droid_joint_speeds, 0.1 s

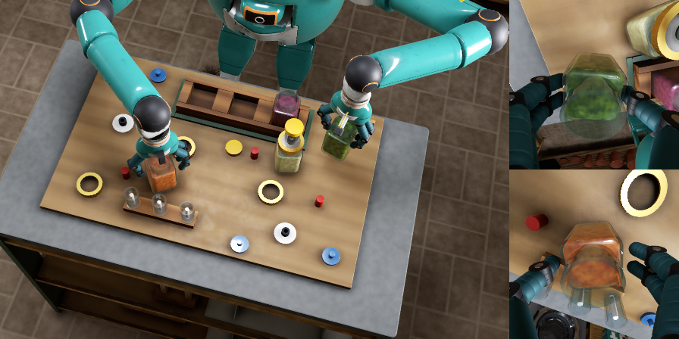R joints 115 46 -75 71 96 -93 -73, 606 -115 93, 0 0 -100, -54 84 0, 76, tips 0 -47 145, 12 46 147, -12 46 147. L joints 121 88 -79 117 -70 92 -49, 439 264 157, 0 -1 -100, -26 -97 1, 56, tips 0 36 145, 12 -36 146, -12 -37 146. Torso joints 397. Base. Camera 1229 186 1479, -44 -6 -90, -25 97 6

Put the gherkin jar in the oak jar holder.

[0.14, 0.04, -0.26, 0.02, 0.18, 0.14, -0.01, 0.39, 0.000, 0.000, 0.000, 0.000, 0.000, 0.000, 0.000, 0.000, 0.000, 0.66, -0.20, 0.04, 0.20, 0.52, 0.26, 0.76, 0.68, 0.000, 0.000, 0.000, 0.000, 0.000, 0.000, 0.000, 0.000, 0.000, -0.001, 0.000, 0.000, 0.00]
